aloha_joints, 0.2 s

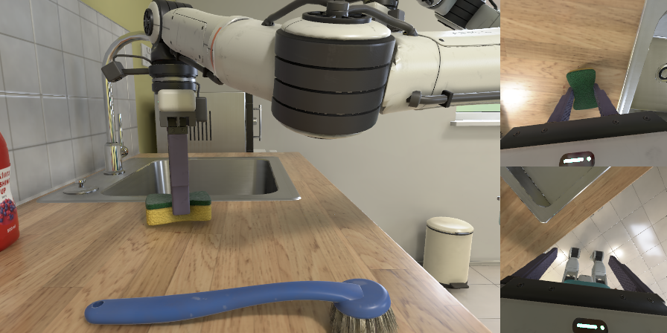R joints 126 0 -90 78 -54 97 -100, 367 69 1104, 0 0 -100, 0 -100 0, 128. L joints 77 64 -59 79 -100 108 -108, 482 473 941, 0 0 -100, 86 -50 0, 48. Torso joints 308. Camera 50 750 1085, 70 -70 -18, -71 -71 -1
[1.350, 1.120, -1.026, 1.385, -1.740, 1.893, -1.888, 0.37, 2.201, 0.001, -1.572, 1.363, -0.951, 1.691, -1.740, 1.00, 0.308]

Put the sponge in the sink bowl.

[1.483, 1.072, -1.125, 1.346, -1.702, 1.923, -1.858, 0.36, 2.200, 0.001, -1.572, 1.364, -0.952, 1.690, -1.740, 1.00, 0.308]
